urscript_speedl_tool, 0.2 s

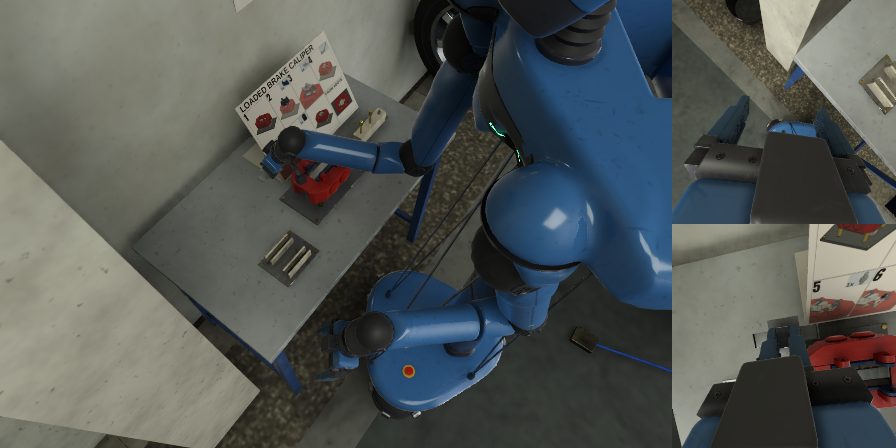R -215 1105 802, -39 87 30, 61 0 79, 17. L -48 1075 243, -47 88 1, 2 0 100, 94. Base. Camera 1274, -2 88 48, 100 2 0

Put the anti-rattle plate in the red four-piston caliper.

speedl(in_tool([0.000, 0.000, 0.000, 0.00, 0.00, 0.00]), a=5) # right
rq_move(254) # right
speedl(in_tool([0.000, 0.000, 0.000, 0.00, 0.00, 0.00]), a=5) # left
rq_move(0) # left
set_base([-0.231, -0.061, 0.00])
